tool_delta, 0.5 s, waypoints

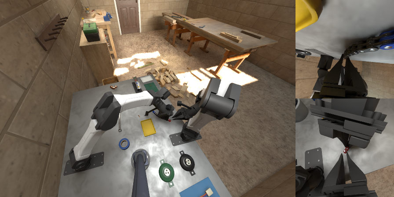R 175 595 317, -64 77 -10, -17 -1 99, 12. L 133 624 325, 65 71 -27, 34 4 94, 11. Camera 640, 0 77 63, 100 0 0

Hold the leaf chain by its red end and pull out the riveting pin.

R504499506500501501501 L502500501500500499498
